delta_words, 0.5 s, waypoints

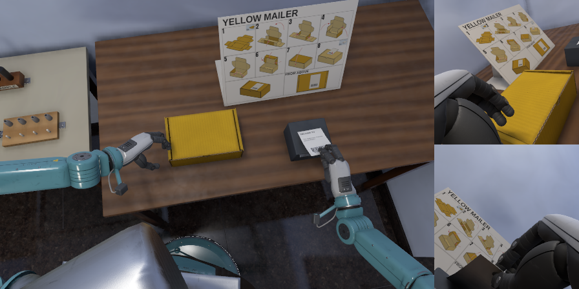R 313 826 273, -13 54 83, -8 -84 54, 0, tips 15 41 123, 21 52 125, 4 53 124. L -151 823 261, 46 89 -2, -45 22 -87, 44, tips 15 -17 125, 21 -77 126, 5 -74 126. Base. Camera 1736, 1 94 34, 100 -1 0

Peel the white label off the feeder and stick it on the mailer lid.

R left 8 up 54 tipaway 0t501510497i499491496m500497499 L right 15 up 63 near 4 tipaway 5 cw 11 tipleft 15 close 15t500492499i500508499m500504499 B500500500
